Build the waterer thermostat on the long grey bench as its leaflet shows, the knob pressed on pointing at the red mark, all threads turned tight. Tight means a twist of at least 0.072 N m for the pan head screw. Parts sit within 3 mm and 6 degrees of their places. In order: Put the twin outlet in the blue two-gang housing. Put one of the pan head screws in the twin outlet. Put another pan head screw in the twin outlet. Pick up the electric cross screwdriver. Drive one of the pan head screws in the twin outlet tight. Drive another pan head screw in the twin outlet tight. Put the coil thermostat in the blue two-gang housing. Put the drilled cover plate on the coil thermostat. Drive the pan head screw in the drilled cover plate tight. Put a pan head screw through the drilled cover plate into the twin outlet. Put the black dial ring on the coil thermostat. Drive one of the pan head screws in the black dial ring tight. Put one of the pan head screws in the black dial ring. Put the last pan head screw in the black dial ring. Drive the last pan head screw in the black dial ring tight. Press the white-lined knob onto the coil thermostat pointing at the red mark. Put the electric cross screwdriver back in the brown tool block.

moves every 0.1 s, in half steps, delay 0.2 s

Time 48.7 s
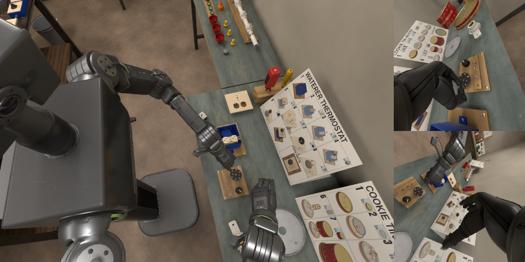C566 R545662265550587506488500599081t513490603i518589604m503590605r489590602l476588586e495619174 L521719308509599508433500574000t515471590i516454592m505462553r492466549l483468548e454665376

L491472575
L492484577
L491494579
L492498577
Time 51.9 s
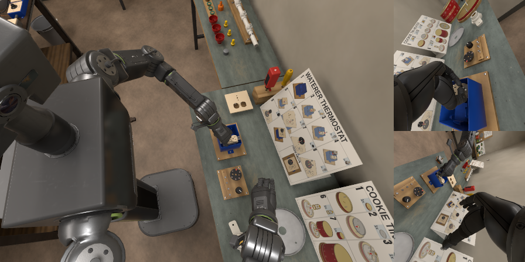C566 R545662265550587506488500599081t513490603i518589604m503590605r489590602l476588586e495619174 L520717333509599508433500574000t515471590i516454592m505462553r492466549l483468548e447653394

L497500501
L497502501
hold
hold
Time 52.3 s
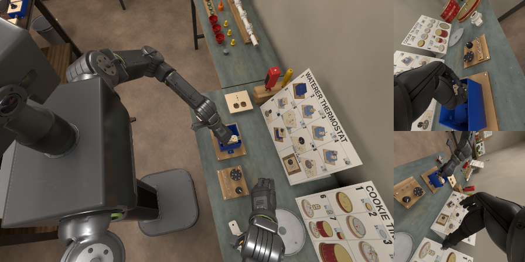C566 R545662265550587506488500599081t513490603i518589604m503590605r489590602l476588586e495619174 L520717332509599508433500574000t515471590i516454592m505462553r492466549l483468548e447653394

hold
L497504501
L497506501
hold
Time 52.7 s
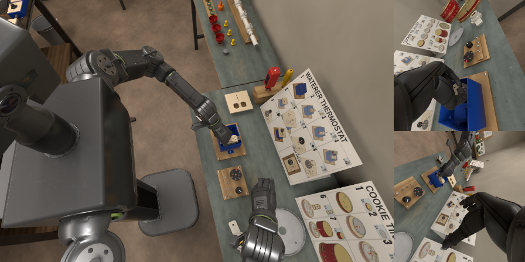C566 R545662265550587506488500599081t513490603i518589604m503590605r489590602l476588586e495619174 L520718333509599508433500574000t515471590i516454592m505462553r492466549l483468548e447653394

hold
hold
L498500499
L498498499
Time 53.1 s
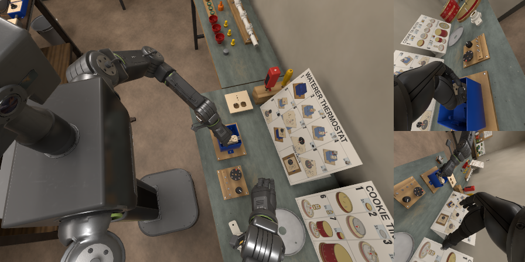C566 R545662265550587506488500599081t513490603i518589604m503590605r489590602l476588586e495619174 L520718333509599508433500574000t515471590i516454592m505462553r492466549l483468548e447653394

hold
L498500499
hold
hold
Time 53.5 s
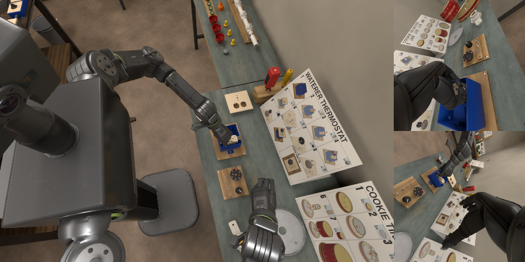C566 R545662265550587506488500599081t513490603i518589604m503590605r489590602l476588586e495619174 L520718333509599508433500574000t515471590i516454592m505462553r492466549l483468548e447653394

L496500499
L497498497
hold
L496500499
